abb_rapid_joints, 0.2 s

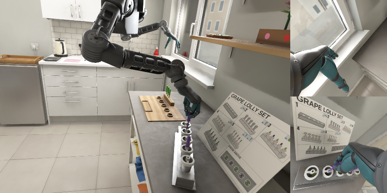R joints -13 56 -12 111 15 -61 66, 452 -436 189, 1 0 -100, 86 -50 1, 2, tips 15 36 125, 24 51 126, 6 56 126, -10 43 56. L joints -45 39 55 133 64 -74 -3, 323 499 383, 0 0 -100, -100 0 0, 96, tips 15 12 123, 21 -106 124, 4 -106 125, -13 -107 122. Torso joints 635. Base. Camera 334 -1195 553, -12 92 -37, 98 16 8
T_ROB_R: MoveAbsJ [-12.6,56.2,-11.8,110.5,15.2,-60.8,65.9], vmax, fine, tool0;
T_ROB_R: g_MoveTo 2.5;
T_ROB_R: Set_thumb [14.5,35.8,124.5];
T_ROB_R: Set_index [23.8,50.6,125.8];
T_ROB_R: Set_middle [5.6,56.0,125.5];
T_ROB_R: Set_ring [-10.1,43.0,55.8];
T_ROB_L: MoveAbsJ [-44.5,38.8,55.2,132.8,64.3,-73.7,-2.6], vmax, fine, tool0;
T_ROB_L: g_MoveTo 96.0;
T_ROB_L: Set_thumb [15.0,12.0,123.1];
T_ROB_L: Set_index [21.1,-105.7,124.2];
T_ROB_L: Set_middle [4.0,-106.2,125.3];
T_ROB_L: Set_ring [-12.5,-106.9,121.5];
Set_torso [635.4];
Set_base [0.0,0.0,0.0];

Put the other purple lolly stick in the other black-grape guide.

T_ROB_R: MoveAbsJ [-12.5,55.8,-12.2,110.2,14.7,-60.7,66.0], vmax, fine, tool0;
T_ROB_R: g_MoveTo 0.0;
T_ROB_R: Set_thumb [14.1,45.8,121.6];
T_ROB_R: Set_index [22.8,47.4,124.8];
T_ROB_R: Set_middle [5.5,48.8,121.9];
T_ROB_R: Set_ring [-10.8,43.3,56.4];
Set_base [0.0,0.1,0.0];
